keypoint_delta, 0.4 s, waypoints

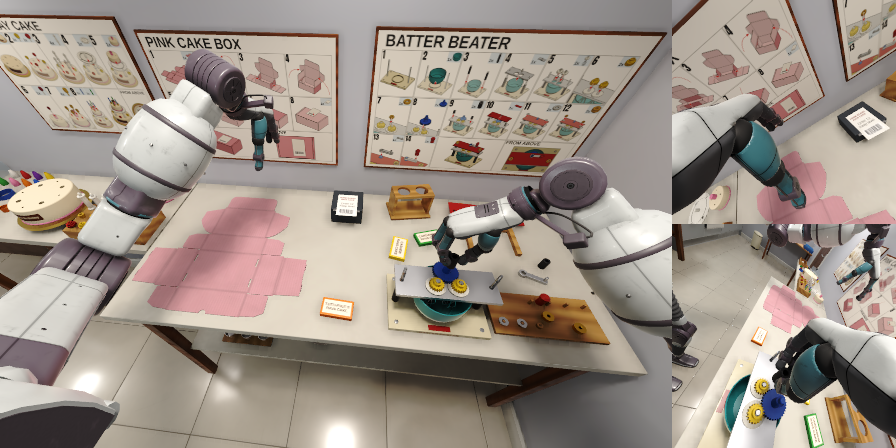R 273 489 354, 1 100 0, -96 1 26, 12, tips 22 40 153, 33 74 154, 9 71 154. L -199 400 665, 0 100 0, -12 0 -99, 119, tips 21 13 152, 30 -130 154, 6 -130 154. Base. Camera 748, 0 73 68, 100 0 0

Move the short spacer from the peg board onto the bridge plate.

R417506520487500506509500495t499509498i499496499m500496498 L499500500501500500501500500 B500500500
